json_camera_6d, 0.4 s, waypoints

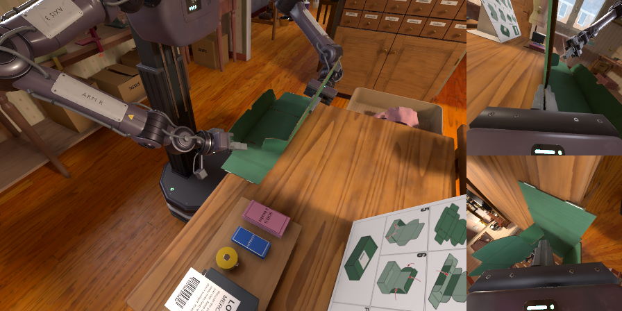R 29 -27 727, 81 6 58, -58 16 80, 0. L 284 -173 862, -55 75 -37, -84 -50 21, 3. Base. Camera 1324, -4 -70 -72
{"right": {"position": [0.029, -0.027, 0.727], "rotation": [0.045, 0.986, -0.161, -0.584, 0.156, 0.796], "gripper": 0.000}, "left": {"position": [0.284, -0.173, 0.862], "rotation": [0.028, -0.430, -0.903, -0.838, -0.503, 0.213], "gripper": 0.003}, "base": [0.000, 0.000, 0.000]}

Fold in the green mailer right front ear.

{"right": {"position": [-0.043, -0.029, 0.764], "rotation": [-0.123, 0.992, 0.016, -0.443, -0.069, 0.894], "gripper": 0.000}, "left": {"position": [0.285, -0.171, 0.863], "rotation": [0.024, -0.430, -0.902, -0.839, -0.499, 0.216], "gripper": 0.000}, "base": [0.000, 0.000, 0.000]}
